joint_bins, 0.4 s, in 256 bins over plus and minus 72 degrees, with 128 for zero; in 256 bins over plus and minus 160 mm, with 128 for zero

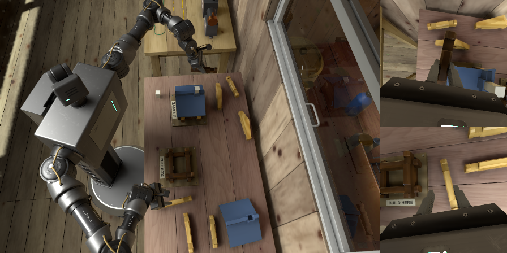R joints 90 38 -113 136 -56 -44 -34, 446 -175 95, 45 26 -85, 50 -87 -1, 47. L joints 100 87 -89 127 -83 -13 -37, 422 522 209, 41 10 -91, 24 -97 0, 22. Torso joints 762. Base. Camera 617 -417 1428, -12 43 -90, 96 29 1

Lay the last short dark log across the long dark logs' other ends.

121 137 130 124 136 130 109 108 168 118 92 130 127 134 140 1 128 128 128 128
